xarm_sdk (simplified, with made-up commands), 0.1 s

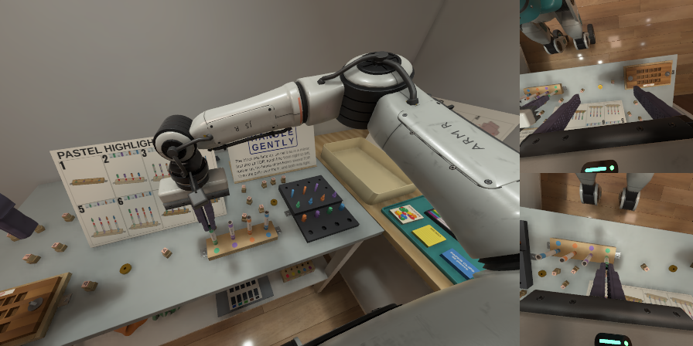R 428 18 903, 0 0 -100, 2 100 0, 6. L 380 315 1093, 0 0 -100, 0 100 0, 128. Base. Head -19 42. Camera 149 -27 1312, 70 -24 -67, -33 -95 0
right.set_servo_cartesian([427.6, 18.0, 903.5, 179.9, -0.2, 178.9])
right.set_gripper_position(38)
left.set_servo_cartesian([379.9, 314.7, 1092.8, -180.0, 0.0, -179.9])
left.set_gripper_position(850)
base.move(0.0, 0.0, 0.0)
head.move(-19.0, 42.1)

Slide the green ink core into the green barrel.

right.set_servo_cartesian([427.6, 18.0, 903.6, 179.9, -0.2, 178.9])
right.set_gripper_position(171)
left.set_servo_cartesian([379.8, 314.8, 1093.0, -180.0, 0.0, -179.9])
base.move(-0.1, 0.1, 0.0)
head.move(-18.8, 42.0)
